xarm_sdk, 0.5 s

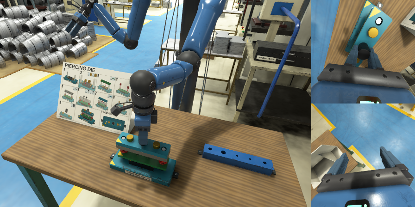R 403 -530 353, 70 -16 -69, -23 -97 0, 94. L 617 277 168, 0 0 -100, -76 -65 0, 32. Base. Camera 960 608 650, -63 -52 -57, -65 76 3
right.set_servo_cartesian([403.2, -529.8, 353.0, -179.9, -46.0, -13.1])
right.set_gripper_position(850)
left.set_servo_cartesian([617.5, 277.2, 167.9, 179.7, 0.1, -49.6])
left.set_gripper_position(285)
base.move(0.0, 0.0, 0.0)

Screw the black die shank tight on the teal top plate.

right.set_servo_cartesian([403.3, -529.7, 353.0, -179.9, -46.0, -13.1])
left.set_servo_cartesian([620.4, 277.5, 167.4, 179.7, -0.4, -116.7])
left.set_gripper_position(1)
base.move(-0.1, 0.1, 0.0)
